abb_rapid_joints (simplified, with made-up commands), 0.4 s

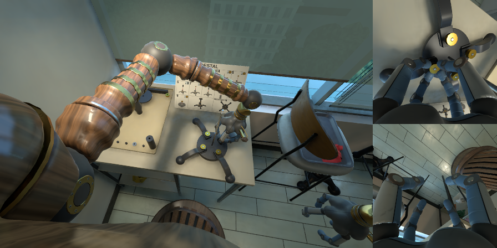R joints 107 89 -128 135 60 -65 -55, 304 -500 933, 0 0 -100, 0 100 0, 80, tips 0 -50 179, 50 0 179, 0 50 179, -50 0 179. L joints 8 82 -114 88 93 -80 63, 558 -41 929, -21 22 -95, -93 26 26, 23, tips 0 21 178, 23 -3 179, -4 -21 178, -20 1 178. Torso joints 470. Base. Camera 103 18 1702, 52 17 -84, 31 -95 0
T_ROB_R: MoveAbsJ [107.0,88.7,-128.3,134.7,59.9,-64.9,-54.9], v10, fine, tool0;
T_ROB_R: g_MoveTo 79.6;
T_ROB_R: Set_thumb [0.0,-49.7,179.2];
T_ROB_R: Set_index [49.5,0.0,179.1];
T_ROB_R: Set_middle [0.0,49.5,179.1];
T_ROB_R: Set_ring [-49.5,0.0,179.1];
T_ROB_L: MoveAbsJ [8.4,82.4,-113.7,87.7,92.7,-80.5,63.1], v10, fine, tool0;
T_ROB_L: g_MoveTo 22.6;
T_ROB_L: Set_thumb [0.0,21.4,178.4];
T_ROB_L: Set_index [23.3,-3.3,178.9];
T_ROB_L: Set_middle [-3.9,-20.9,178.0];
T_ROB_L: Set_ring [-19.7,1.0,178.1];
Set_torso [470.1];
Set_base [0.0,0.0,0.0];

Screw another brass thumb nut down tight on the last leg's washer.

T_ROB_R: MoveAbsJ [107.0,88.7,-128.3,134.8,59.9,-64.9,-54.9], v10, fine, tool0;
T_ROB_R: g_MoveTo 79.4;
T_ROB_R: Set_thumb [0.0,-49.6,179.2];
T_ROB_R: Set_index [49.6,0.0,179.2];
T_ROB_R: Set_middle [0.0,49.6,179.2];
T_ROB_R: Set_ring [-49.6,0.0,179.2];
T_ROB_L: MoveAbsJ [8.3,82.0,-113.3,87.7,92.2,-81.3,19.2], v10, fine, tool0;
T_ROB_L: g_MoveTo 4.8;
T_ROB_L: Set_thumb [0.0,12.6,174.2];
T_ROB_L: Set_index [8.0,2.1,171.8];
T_ROB_L: Set_middle [2.9,-8.3,171.9];
T_ROB_L: Set_ring [-7.3,-1.0,172.3];
Set_base [-0.2,0.0,0.0];
